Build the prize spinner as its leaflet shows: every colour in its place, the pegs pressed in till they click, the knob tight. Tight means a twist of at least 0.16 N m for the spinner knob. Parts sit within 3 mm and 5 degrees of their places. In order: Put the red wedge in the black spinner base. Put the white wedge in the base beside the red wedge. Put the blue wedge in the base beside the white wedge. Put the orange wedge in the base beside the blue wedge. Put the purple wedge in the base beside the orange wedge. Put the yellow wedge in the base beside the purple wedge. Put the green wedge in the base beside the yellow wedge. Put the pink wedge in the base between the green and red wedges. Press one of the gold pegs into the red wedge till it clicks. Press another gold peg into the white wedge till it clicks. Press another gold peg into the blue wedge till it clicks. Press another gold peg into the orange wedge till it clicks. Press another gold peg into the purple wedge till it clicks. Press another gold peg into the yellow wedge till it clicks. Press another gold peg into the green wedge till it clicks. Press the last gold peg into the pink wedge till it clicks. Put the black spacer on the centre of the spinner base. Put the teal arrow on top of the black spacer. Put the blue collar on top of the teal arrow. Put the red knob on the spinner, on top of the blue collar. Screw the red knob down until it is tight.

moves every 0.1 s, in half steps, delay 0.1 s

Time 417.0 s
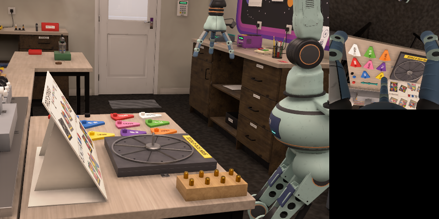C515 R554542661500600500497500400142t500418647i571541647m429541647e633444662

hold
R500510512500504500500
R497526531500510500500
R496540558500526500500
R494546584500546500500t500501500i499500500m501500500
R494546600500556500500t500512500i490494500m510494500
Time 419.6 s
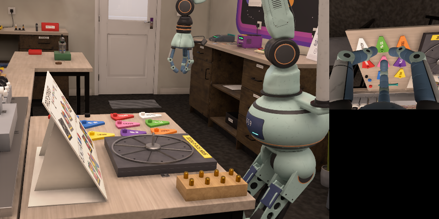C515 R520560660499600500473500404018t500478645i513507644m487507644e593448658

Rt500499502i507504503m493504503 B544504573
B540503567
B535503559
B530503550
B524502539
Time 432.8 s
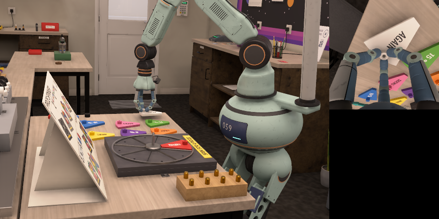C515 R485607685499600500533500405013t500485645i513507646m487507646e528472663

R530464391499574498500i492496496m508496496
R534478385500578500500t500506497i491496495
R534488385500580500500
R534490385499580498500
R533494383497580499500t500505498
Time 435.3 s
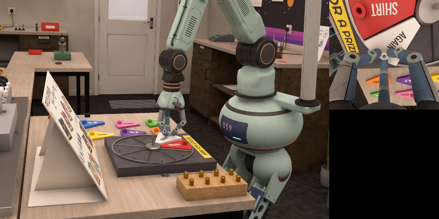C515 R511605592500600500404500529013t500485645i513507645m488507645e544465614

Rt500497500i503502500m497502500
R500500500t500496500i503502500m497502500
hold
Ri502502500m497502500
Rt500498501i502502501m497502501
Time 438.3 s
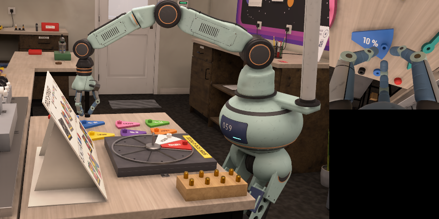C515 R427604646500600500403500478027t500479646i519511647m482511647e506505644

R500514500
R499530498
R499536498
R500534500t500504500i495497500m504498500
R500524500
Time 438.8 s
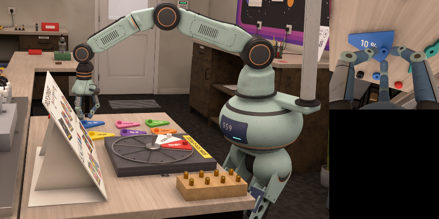C515 R427609646500600500402500478027t500479646i519511647m482511647e505508644

R500516500t500505500i495497500m504497500
Rt500505500i496498500m504497500
Rt500501500i497498499m502499499
Rt500504498i493496497m506497497
Rt500507496i490494494m510494494
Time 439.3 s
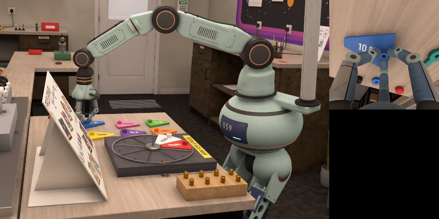C515 R427612646500600500403500478015t500484647i513508647m486508647e504510644

Rt500508496i489494494m511494494
hold
R500496500i491495495m510495495
R504474495500504500500
R514452488500512500500
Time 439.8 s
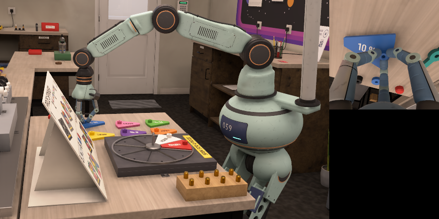C515 R427612646500600500403500478013t500485646i512507646m487507646e504510644

R541442467500534500500
R570446445500554500500
R582460430499564498500
R589476427499570498500
R589488427499570498500
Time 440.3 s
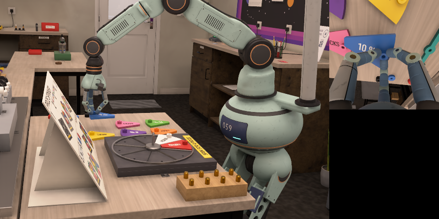C515 R438600637499600500400499507013t500485646i512506646m487507646e513490638

R591492426499570498500
R591496426499572498500
R591498426499572498500
R591500426499570498500
R591502426499572498500
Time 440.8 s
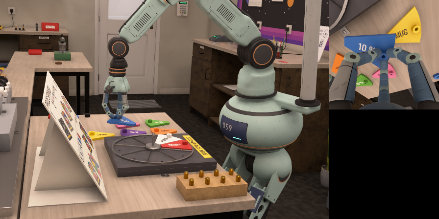C515 R465598615499600500430499572013t500485646i512506646m487507646e526475628

R588506427499570498500
R583508432499568498500
R566510446499554498500m509494495
R546512463499538498500
R521508484499520498500
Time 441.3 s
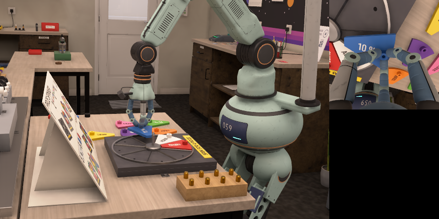C515 R487600597499600500484500599013t500485646i512506646m487507646e537469619

hold
R500500500
hold
hold
hold
R499506503500496500500
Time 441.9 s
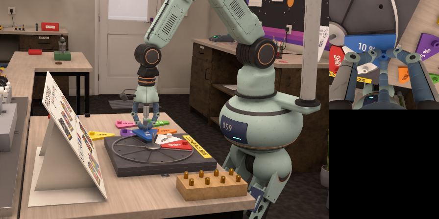C515 R490601594500600499493501600012t500485646i511506646m487507646e537469618

R498514505500492500500
R498520505
R500520500t500505498i493497497m507496497
R501514497t500502499i498499499m503498499
R502508499t500499500i501501500m499501500
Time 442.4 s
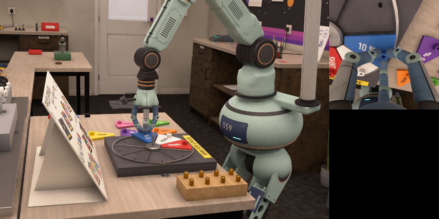C515 R490604595500600499489500599013t500485646i511506646m487507646e535471617

Rt500497500i503502500m497502500
Rt500495500i504502500m496502500
Rm497502500
Ri504502500m498502500
Rt500499500i503502500
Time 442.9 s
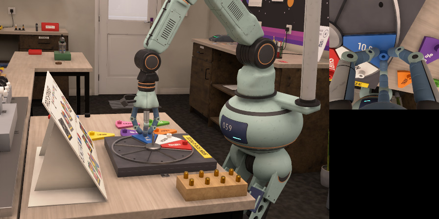C515 R490605595500600499489501599022t500480646i515509646m483509646e535472617

Rt500499500m499501500
R500496500m499501500
R499480503
R501462511500498500500
R512458537500490500500
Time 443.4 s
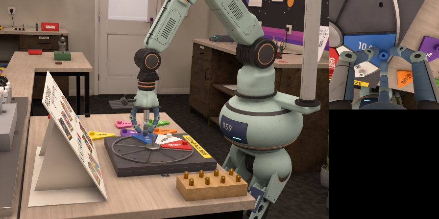C515 R490604595500600499489501599027t500479646i518511646m481510646e536471617

R520464569500480500500
R527482593500472500500
R530500602500468500500
R529518601502470499500
R527528593502472499500i501500500
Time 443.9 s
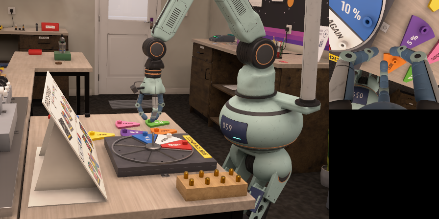C515 R495597614499600499470501595027t500479646i518511646m481511646e542462628

R520530567502480499500
R514528545503490501500
R507518521
hold
hold
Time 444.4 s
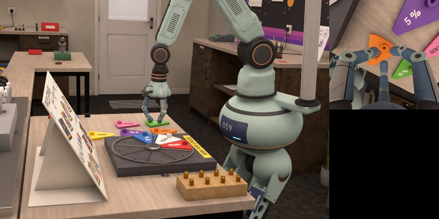C515 R500604630499600500456500590027t500479646i519511646m481511646e538463633

hold
hold
R499516498
R498530501
R498536501
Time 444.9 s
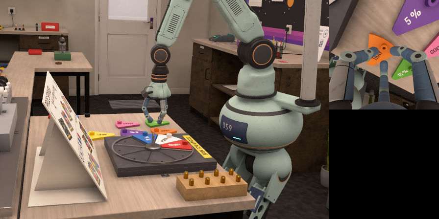C515 R500605630499600500456500590027t500479646i519511646m481511646e537464633

R500532500t500504500i496498500m504498500
R502524499
R500516500t500504500
Rt500504500i496498500m504498500
R500502500t500504500i496498500
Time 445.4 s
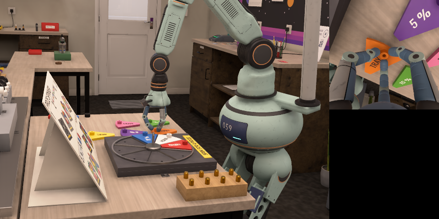C515 R500613630499600500456500590020t500482646i516509646m485509646e531469632

Rt500499500i499500500m501500500
Rt500502499i496498498m504497498
Rt500504497i494497496m507496496
hold
R500494500t500505498i494497497
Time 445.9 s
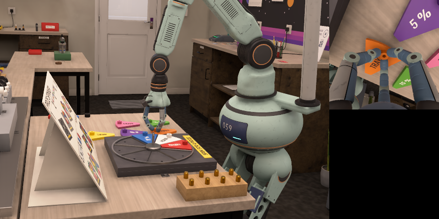C515 R500613630499600500456500590014t500485646i513507646m487508646e531469632

R498470497
R494444490500506500500
R481428462500522500500
R463424431499536498500t500505498m507496496
R448444408499548498500t500506498i493496497m508495496
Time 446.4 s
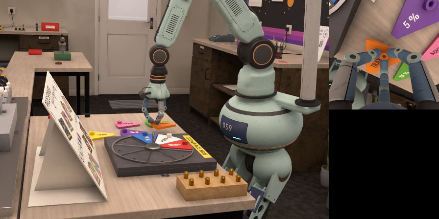C515 R498602626499600500463500593013t500485646i512507645m487508646e539463632

R441468396500556500500t500507497i492496496m509495495
R440484389500558500500i491495496
R440494389500560500500
R441506391498560501500m509494495
R445518398498556501500
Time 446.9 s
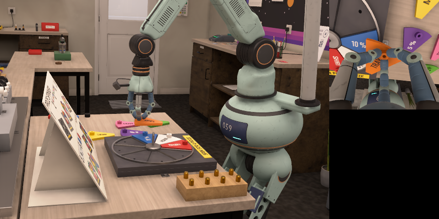C515 R483593599500600501513499599013t500486646i512507645m487508646e537468621

R459532424498540501500
R475538456498524501500
R490526483498512501500
Rt500506497i493497496m508496496
Rt500504498i495498497m507497497
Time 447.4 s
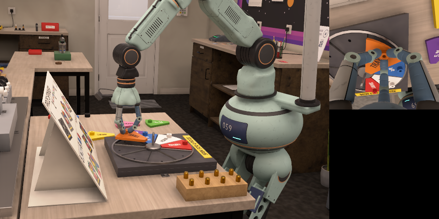C515 R474600581500600501543499590013t500486646i512507645m487507646e530479612

hold
hold
R497508502
R495516503498500501500
R498520501
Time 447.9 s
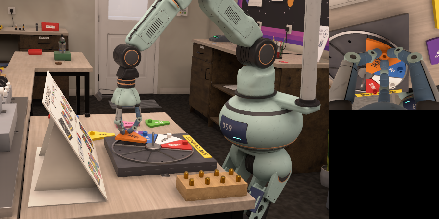C515 R473601581500600500544500590013t500486646i513507645m487508646e530480612

R500520500t500503499i496498499m505497498
R502516499t500501499i499499499m502499499
Rt500499500i501501500m499501500
R500508500t500497500i503502500m497502500
Rt500496500i504502500m496502500
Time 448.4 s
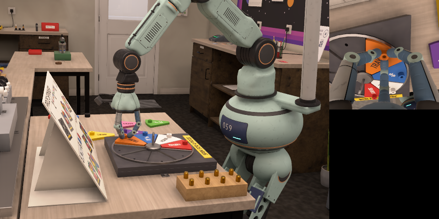C515 R473605582499600499544501590014t500485646i513507645m487508646e528482611

R500506500i504502501
Rt500496501m497502501
Rt500496501i504502502m497502501
Rt500496501i504503502m497502501
Rt500500502i501501503m500499502
R503504501
Rt500502501i500500502m502498501
R503506501t500504500i498499501m504497500
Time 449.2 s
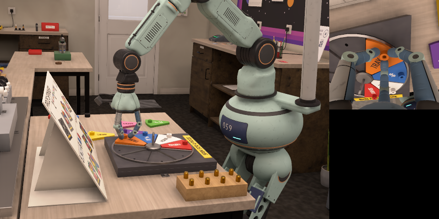C515 R473604582499600499544501590019t500482646i514508645m485509646e528481611

Rt500502499i499499499m502499499
Rt500504498i495497497m506497497
Rt500504498
Rt500503499i497498499m504497498
Rt500504498i496498498m505496497
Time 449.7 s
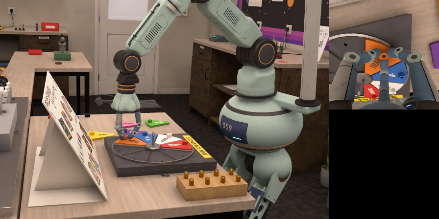C515 R473605582499600499544501590014t500485646i513507645m487508646e528482611

Ri495497498m506496497
hold
R498500501t500504498
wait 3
Rt500503499i496498498m504497498
R500500500t500501499i499499499m502499499
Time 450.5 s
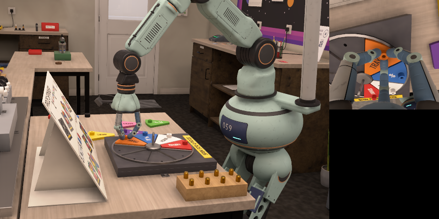C515 R473605582499600499544501590014t500485646i512507645m487507646e528482611

Rt500499500i501501500m499501500
Rt500497500i503502500m497502500
Rt500496500i503502500m497502500
Rt500497500
Rt500498500i503502500m497502500
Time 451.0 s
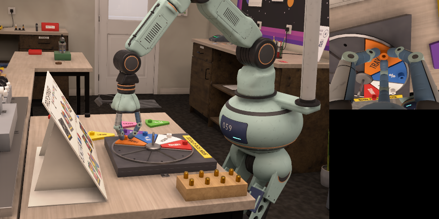C515 R473605582499600499544501590020t500481646i515508645m484509646e528482611

Rt500498500i503502501
hold
Rt500499501i502501501
hold
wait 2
R500478504
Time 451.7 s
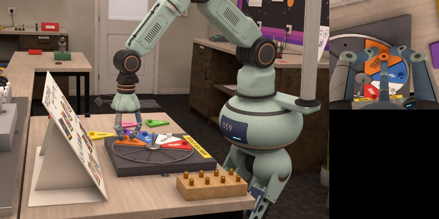C515 R473605582499600499544501590027t500478647i519511646m481511646e528482611

R499458514500498500500
R496456546500496500500
R493468582502494499500
R489484607500494500500
R490500616500492500500
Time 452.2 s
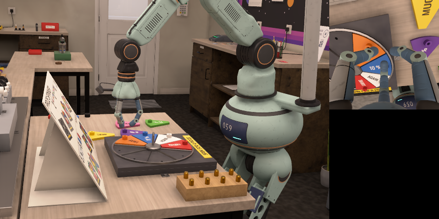C515 R472597594499600499541501591027t500478647i519511646m481511646e531475617

R491516613502492499500
R490528604502494499500
R492532580502496499500
R496528553
R499516526
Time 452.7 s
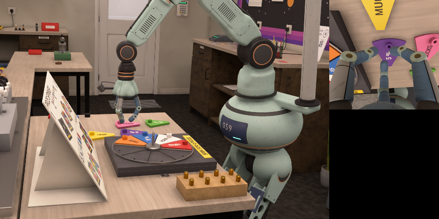C515 R470602620500600499536501593027t500478647i519511646m481511646e527474630

hold
hold
hold
hold
R500516500
R500532500
